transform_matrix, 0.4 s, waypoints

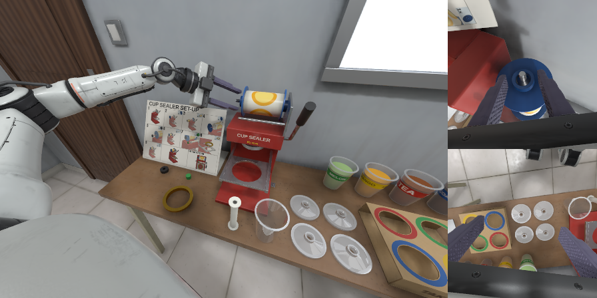R 405 -174 436, 0 0 -100, 0 100 0, 128. L 626 325 332, 77 -48 -43, 56 16 82, 52. Base. Head 34 37. Camera 142 49 521, 66 45 -60, 56 -83 0
right matrix: -1.000 0.001 0.000 0.405 0.001 1.000 0.001 -0.174 0.000 0.001 -1.000 0.436; gripper: 0.128
left matrix: 0.323 0.555 0.766 0.626 0.863 0.158 -0.479 0.325 -0.387 0.816 -0.428 0.332; gripper: 0.052
base: 0.000 0.000 0.000
head: 0.599 0.648

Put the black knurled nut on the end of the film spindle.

right matrix: -1.000 0.001 0.001 0.405 0.001 1.000 0.001 -0.174 -0.001 0.001 -1.000 0.436
left matrix: 0.314 0.674 0.668 0.561 0.914 -0.025 -0.404 0.381 -0.256 0.738 -0.625 0.311
